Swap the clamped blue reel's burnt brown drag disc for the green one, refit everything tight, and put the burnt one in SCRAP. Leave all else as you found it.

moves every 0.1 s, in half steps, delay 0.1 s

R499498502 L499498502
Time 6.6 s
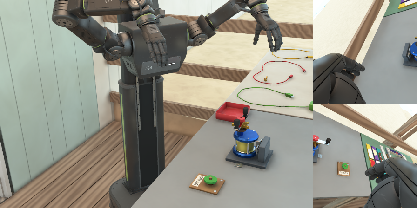C524 R500599560500600500545500411081t513490603i518589604m503590605r489590602l476588586e418566607 L596601600500600500455500589081t513510603i518411604m503410605r489410602l476412586e603568694

hold
Li501500500r500509501l500502501
Lm501500500r500536496l502520506
Li502500500m502500500r502554473l505545497
Lr502546457l506552474
Lr502522461l504535460
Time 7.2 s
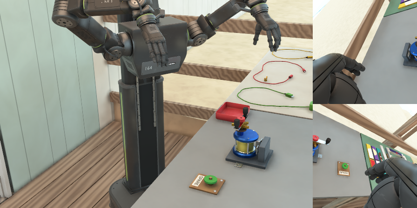C524 R500599560500600500545500411081t513490603i518589604m503590605r489590602l476588586e418566607 L596601600500600500455500589081t513510603i519411604m504410605r489444598l478432591e603568694

Lr501504479
Ll500501486
Lr500500498l501500498
Lr500500496l500500498
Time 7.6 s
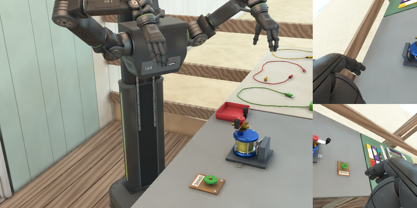C524 R500599560500600500545500411081t513490603i518589604m503590605r489590602l476588586e418566607 L596601600500600500455500589081t513511603i520411604m505410605r492467559l482468552e603568694

Ri501500500r500491501l500498501 Lr500499497
Rm501500500r500464495l502480506 Lr500500498l500499498
Ri502500500m502500500r502446473l505455497
Rr502455456l506448474
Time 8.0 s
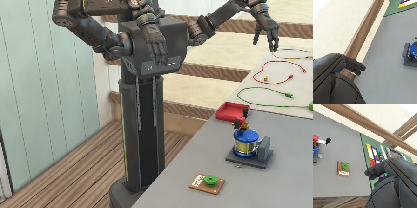C524 R500599560500600500545500411081t513490603i519589604m504590605r489568602l477577590e418566607 L596601600500600500455500589081t513511603i520411604m505410605r492466556l482467550e603568694

Rl504465460
hold
Rl500499486
Rr500500498l501500498
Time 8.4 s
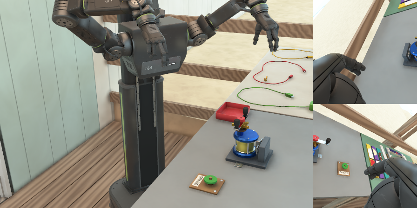C524 R500599560500600500545500411081t513489603i520589604m505590605r491533560l482532553e418566607 L596601600500600500455500589081t513511603i520411604m505410605r492466556l482467550e603568694

Rr500500498l501500498 B501497502
B503490508
Rr500500498 B505480517
Rl500500499 B508469526
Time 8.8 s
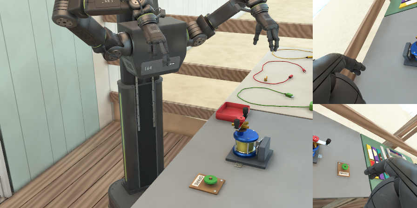C524 R501599559500600500547500412081t513489603i520589604m505590605r491533558l483532551e417566605 L596601600500600500453500588081t513511603i520411604m505410605r492466556l482467550e602568694

B512459534
Rr500500499 B515451541
B517445547
Rr500501499 B518440551
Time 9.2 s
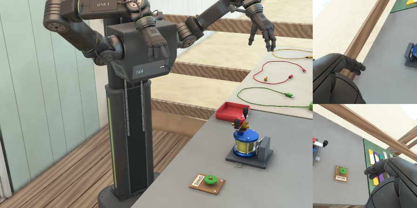C524 R501599548500600500556500417081t513489603i520589604m505590605r491533556l482532550e414566587 L592601599500600500444500583081t513511603i520411604m505410605r492466556l482467550e590568693

B520436554
B521434556
B521433557
B520434556
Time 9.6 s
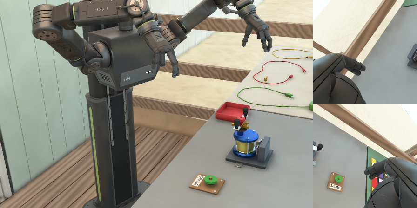C524 R505599532500600500568500427081t513489603i520589604m505590605r492534556l482532550e414566557 L587601596500600500432500573081t513511603i520411604m505410605r492466556l482467550e570568689

B519437553
B518442549
B516448544
B513455538
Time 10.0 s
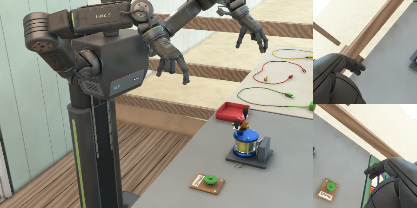C524 R511599516500600501578500438081t513489603i520589604m505590605r492534556l482532550e417566528 L582601593500600500422500562081t513511603i520411604m505410605r492466556l482467550e551568683

B510464531
B508473522
B505483514
hold
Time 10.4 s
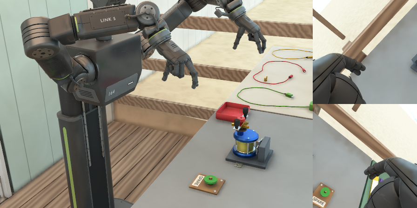C524 R515599509500600501583500445081t513489603i520589604m505590605r492534556l482532550e421565510 L580601590500600500417500555081t513511603i520411604m505410605r492466556l482467550e540568677

hold
hold
hold
hold
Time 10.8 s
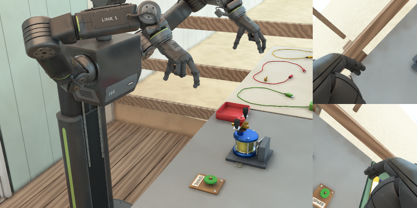C524 R516599510500600500584500445081t513489603i520589604m505590605r492534556l482532550e422565509 L580601592500600500416500555081t513511603i520411604m505410605r492466556l482467550e539568677

hold
R495498497
R490494493500502500500
R476490480502504499500e479502500
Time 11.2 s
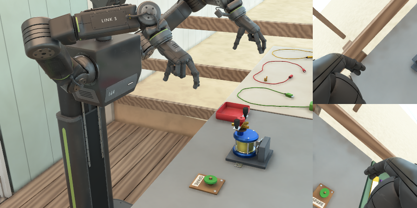C524 R516599509500600500584500445081t513489603i520589604m505590605r492534556l482532550e422566508 L580601591500600500416500555081t513511603i520411604m505410605r492466556l482467550e539568676

R457484460504508499500e462504498
R436480441507510496500e441510498
R417476426511512495500e425518499
R397478417517512493500e410528498
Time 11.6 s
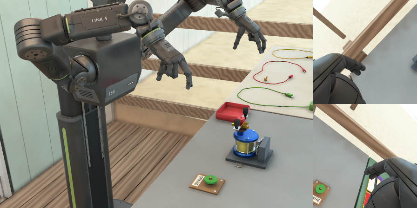C524 R509597502501600503581501442081t513489603i520589604m505590605r492534556l482532550e416566508 L580601591500600500416500555081t513511603i520411604m505410605r492466556l482467550e539568676

R382484415523512492500e401542497
R372494416530508487500e395558495
R370508423534504482500e394578493
R376524436541494476500e402598491
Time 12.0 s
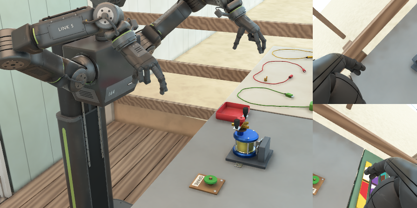C524 R491595489507599516578504437081t513489603i520589604m505590605r492534556l482532550e400572508 L580601591500600500417500555081t513511603i520411604m505410605r492466556l482467550e539568676

R391542452544484471500e415618487
R417556472546472464500e437632483
R451568495547456460500e468644474
R489578512538446458500e499644467
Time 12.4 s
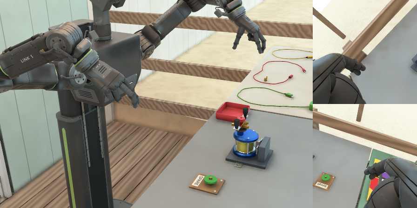C524 R475601481521589540584504445081t513489603i520589604m505590605r492534556l482532550e385590506 L580601591500600500417500555081t513511603i520411604m505410605r492466556l482467550e539568676

R526584511525448462500e529634465 Le500500500
R559590508510454468500e554614464
R587586513499458475500e576588462
R610578527489458482500e597572462
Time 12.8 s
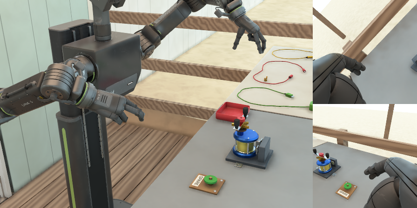C524 R479614482525578558595492470081t513489603i520589604m505590605r492534556l482532550e387612501 L580601591500600500416500555081t513511603i520411604m505410605r492466556l482467550e539568676

R627564543481456485500e614546461
R637548557472454489500e621518466
R638534569464452491500e625492471
R631520575459452495500e623470478
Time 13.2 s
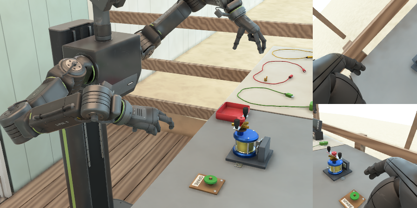C524 R498625488517581556598482495081t513489603i520589604m505590605r492534556l482532550e403622495 L580601591500600500416500555081t513511603i520411604m505410605r492466556l482467550e539568676

R619510574453454497500e618458485
R603500569450458500500e608442492 Le501500496
R587496558448462500500e596434500 Le501500496
R572490548451466502500e579426507
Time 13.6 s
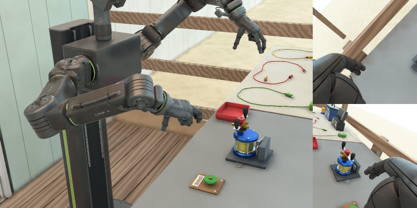C524 R517627499506593537595483525081t513489603i520589604m505590605r492534556l482532550e422616492 L580601591500600500416500555081t513511603i520411604m505410605r492466556l482467550e539568676

R558488537452472501500e565428511
R545486527457478502500e558432513
R534486517461482503500e546444514
R524488512470486502500e535454513
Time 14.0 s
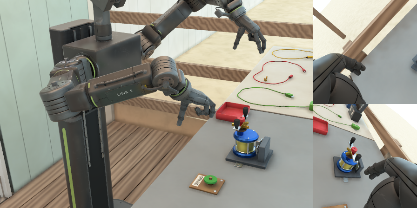C524 R526626504501599513590493543081t513489603i520589604m505590605r492534556l482532550e434605493 L580601591500600500416500555081t513511603i520411604m505410605r492466556l482467550e539567676

R517490508478490502500e526466511
R507492504485494500500
R502496501
hold
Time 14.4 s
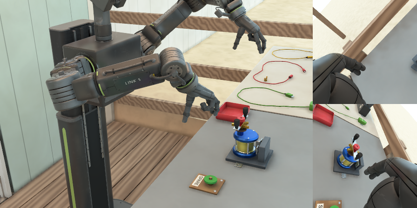C524 R529624505500600501588500548081t513489603i520589604m505590605r492534556l482532550e438598495 L580601591500600500416500555081t513511603i520411604m505410605r492466556l482467550e539568676

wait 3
R499498502
R497498503
hold
R497498503
hold
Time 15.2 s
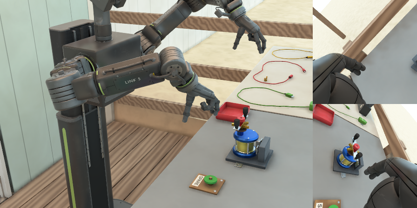C524 R529624505500600500587500549081t513489603i520589604m505590605r492534556l482532550e438598495 L580601591500600500416500555081t513511603i520411604m505410605r492466556l482467550e539568676

hold
R497498503500502500500t500504501i500493501m500496500 L492514479500510500500t500496501i500507501m500504500
Rt500510501i500487501m500490500 L485530454500520500500t500490501i500513501m500510500
R496498501t500511501i500486501m500488500 L479548425500532500500t500489501i500514501m500512500
R498498501t500513500i500488500m500488500 L473558404500540500500t500487500i500512500m500512500
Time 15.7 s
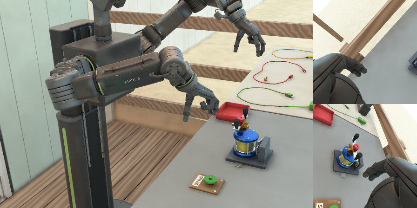C524 R529624505500600500588500548073t513496604i520579606m505583605r492534556l482532550e438598495 L579603587500600500420500560073t513504604i520421606m505417605r492466556l482467550e540568675

Rt500512500i500489500m500488500 L471566392500544500500t500488500i500511500m500512500e530520423
Rt500512500i500489500m500488500 L467568385498548501500t500488500i500511500m500512500e528524415
Rt500514500i500489500m500488500 L467570383498548501500t500488500i500506500m500512500
Rt500512500i500495500m500488500 L467570383498548501500t500495500i500505500m500505500
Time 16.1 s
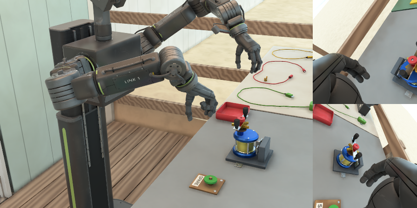C524 R529624505500600500588500548045t513510605i520566606m505569605r492534556l482532550e438598495 L575614570500600501436499577045t513490605i520434606m505431605r492467556l482467550e544571664

Ri500494500m500495500 L467572385498548499500t500497500i500503500m500505500
Rt500503500m500495500 L468574386498548499500t500501500i500501500m500501500
Rt500499500i500498500m500499500 L471574398498546499500t500496499i500502499m500503499r500500499l500500499e515556406
Rt500505499i500496499m500495499r500500499l500501499 L475570412498540501500t500499500i500501500m500501500
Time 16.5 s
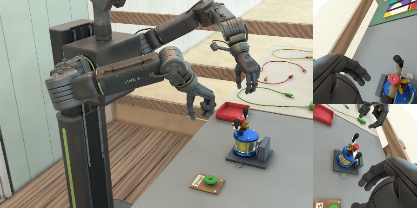C524 R529624505500600500588500548028t513519605i520559606m505560605r492534556l482532550e438598495 L570625551500600501459499591036t513486605i520437606m505437605r492467556l482467550e548578649

Rt500501500i500499500m500499500l500501500 L483560438498530501500t500498500i500502500m500501500
Rt500506499i500497499m500497499l500500499 L488550464498520501500t500494500i500504500m500503500r500500499l500500499
Rt500499500i500501500m500501500r500500501l500500501 L494532485498512499500t500499500i500501500m500501500r500500501l500500501
L496516495i500499500r500500501l500500501
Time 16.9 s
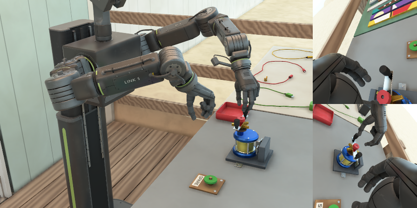C524 R529624505500600500588500548022t513522604i520556605m505557605r492534555l482533550e437598495 L567635541500600501474499597029t513482604i520440605m505439605r492467555l482467549e550585638

L498506501m500499500
hold
hold
hold
hold
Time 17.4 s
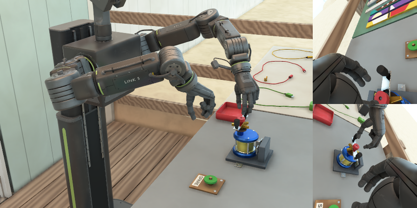C524 R529624505500600500588500548025t513521604i520558605m505558605r492534556l482533550e437598495 L567636541500600500476500597032t513483604i520439605m505439605r492467556l482467550e550587637

Rr500500499
L497496505
R499498504
hold
L499498504
hold
R499498502
hold
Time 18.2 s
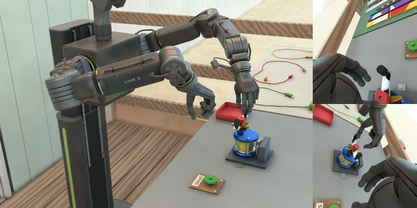C524 R529624505500600500588500548025t513521604i520558605m505558605r492534555l482533550e438598495 L567636541500600500476500597032t513483604i520439605m505439605r492467556l482467550e550587638

L497508505
L496522507
L496538509
L498546507
L500544506501500502500t500495500i500505500m500505500
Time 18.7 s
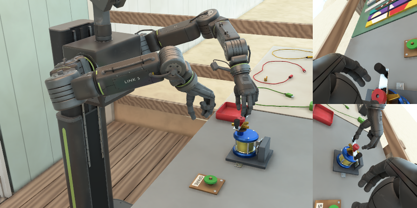C524 R529624505500600500588500548025t513521604i520558605m505558605r492534555l482533550e437598495 L567639541501600500476500597032t513483604i520439605m505439605r492467556l482467550e551588638

L499534504
L499522502i500505500
Lt500496500i500505500m500505500
Lt500496500i500505500m500505500
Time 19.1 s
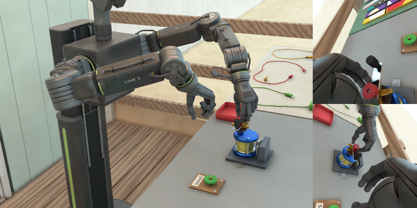C524 R529624505500600500588500548025t513521604i520558605m505558605r492534555l482533550e437598495 L567645542500600500476499597023t513479604i520443605m505443605r492467556l482467550e552590638

Lt500501500i500505500
Lt500494499i500503499m500502499r500500499
Lt502483495i499508497m500507497r500500498l500500498
L497500505500476500500t503472489i498512495m500511494r500500497l501500498e489474491
L497500505500432500500t504471488i498513495m499512494
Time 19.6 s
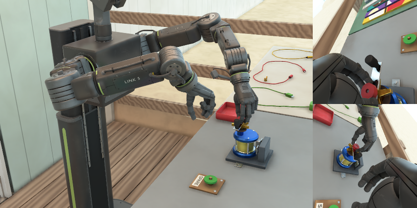C524 R529624505500600500588500548025t513521604i520558605m505558605r492534555l482533550e437598495 L567646542500600501476499597019t512478604i520446605m505446605r492467555l482467550e552591638

L497500503500390500500t504471488i498515495m499513494r500500497l501499498
L499498502499364498500t505473489m499514494e447438430
L499498502499378496500t503486496i498508498m500507498r500500499l500500499e462476434
L499498502499420496500t501500500i499500500m501500500r500500501l500501501
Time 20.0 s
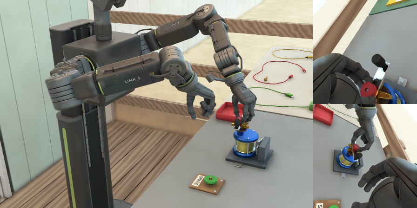C524 R529624505500600500588500548025t513521604i520558605m505558605r492534555l482533550e437598495 L567646542498600501435498576017t511475604i521446605m505446605r492466552l482466547e546581633

L509498510t500501500i499499500m501499500e504520486
L526498524499486498500e517522516
L522498510
L496498470
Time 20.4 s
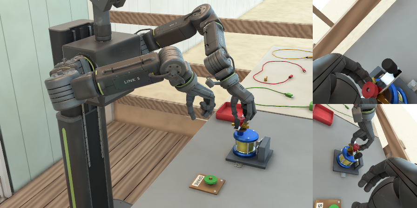C524 R529624505500600500588500548025t513521604i520558605m505558605r492534555l482533550e438598495 L568646543500600500413500550021t511478604i520444606m506445605r492467553l482467548e545582629

L464498448
L447498461t503497500
L464498504t507493499
L502500558i500499500r500500501e514482550
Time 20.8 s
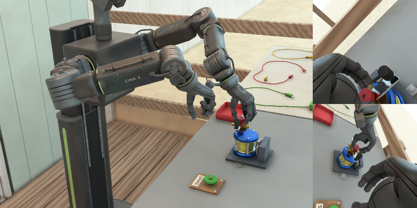C524 R529624505500600500588500548025t513521604i520558605m505558605r492534555l482533550e438598495 L566645538500600500413500549023t509480604i520445605m506445605r492467553l482467548e544584624

L536498575t501499500l500500501
L551498554m498504499r500500501
L531500506501498502500m498507498
L493498448i499505499m499501500
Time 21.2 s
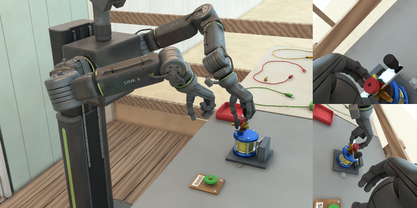C524 R529624505500600500588500548025t513521604i520558605m505558605r492534555l482533550e437598495 L568645545500600500413500549022t512476604i521440606m506443605r492467554l482467549e546581632

L463500429t500501500i500501499r500500501l500500501
L450500454
L466500504t507495500i500499500e494488500
L502498560e514482550
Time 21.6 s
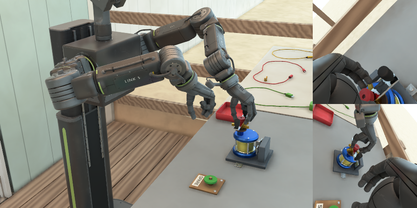C524 R529624505500600500588500548025t513521604i520558605m505558605r492534555l482533550e438598495 L566645538500600500413499549023t510480604i520444605m505445605r492467555l482467550e544584624

L534496576t501499500m500499500e522488564
L549498555e520502542
L533500505m500506498
L496498449i499505499m500502499
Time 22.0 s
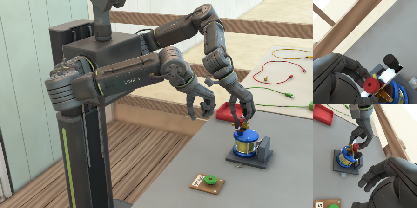C524 R529624505500600500588500548025t513521604i520558605m505558605r492534555l482533550e437598495 L568645545500600500413500549024t513477604i521440606m505442605r492467555l482467550e546581631

L464500431
L448500455m500499500
L466500504t506495500i500500501m500499501
L502498560e514482550
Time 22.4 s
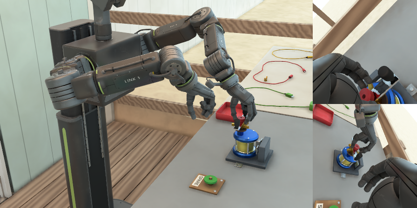C524 R529624505500600500588500548025t513521604i520558605m505558605r492534555l482533550e438598495 L566645538500600501413499549023t511480604i520444605m505444605r492467555l482467550e544583624

L534496576t500499500
L551498554
L532500503i499504499m499506498
L495498447i499505498m500502499
